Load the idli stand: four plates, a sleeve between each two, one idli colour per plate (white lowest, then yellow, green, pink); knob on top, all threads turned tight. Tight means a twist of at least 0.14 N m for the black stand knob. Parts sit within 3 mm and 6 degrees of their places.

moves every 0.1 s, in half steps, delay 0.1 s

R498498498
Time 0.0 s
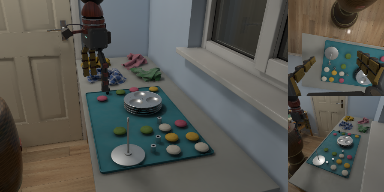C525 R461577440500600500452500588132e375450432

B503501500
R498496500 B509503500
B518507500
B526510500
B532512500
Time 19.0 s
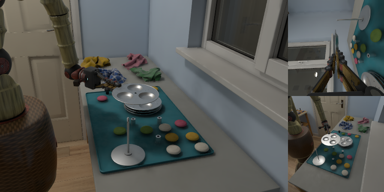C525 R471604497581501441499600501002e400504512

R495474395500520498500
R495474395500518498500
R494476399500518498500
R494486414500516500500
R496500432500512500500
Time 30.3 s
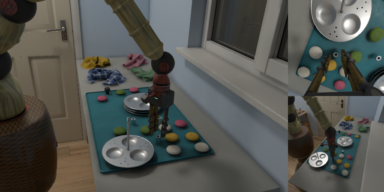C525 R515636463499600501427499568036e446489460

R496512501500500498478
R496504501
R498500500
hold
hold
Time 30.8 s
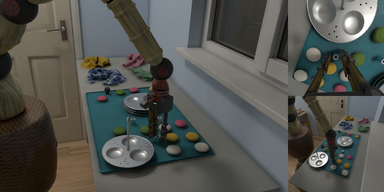C525 R515641463500600500427500568036e448491460

hold
hold
hold
R498496500500500500492
hold
hold
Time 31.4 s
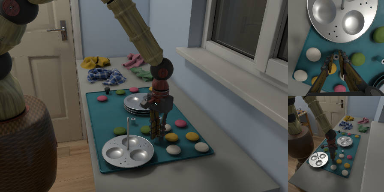C525 R515641463500600500427500568019e448491460

R498484500
R496470501
R491444498
R482424491
R469406477
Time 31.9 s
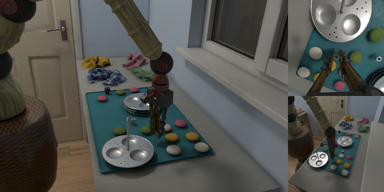C525 R514633463501600500427500568018e445487460

R453404464
R443406456
R439410454
R436412453
R437416455
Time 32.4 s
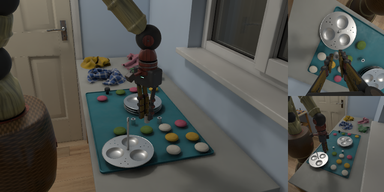C525 R501609453501600500427501568018e424472455

R441424458
R448434463
R462458472
R477480484
R489496494
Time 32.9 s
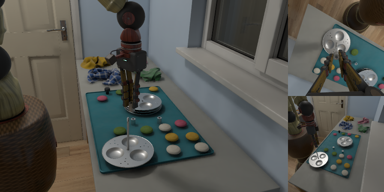C525 R488594443501600500427500568018e405462452

hold
hold
hold
hold
hold
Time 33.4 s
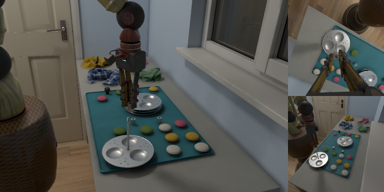C525 R488594443500600500427500568018e405462452

R489510494
R484524491
R486524492
R495514497
R496510501
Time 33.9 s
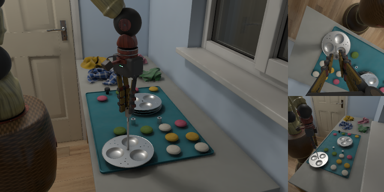C525 R486598441500600500427500568018e406463451

R496512501500500502500
R500512498505500505500
R503514495510500508500
R503512495
R500510498
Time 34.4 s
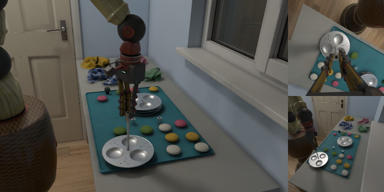C525 R486603441495600505427493568018e411465450

R498506500497500496500
R496502503495500493500
hold
hold
R498496500
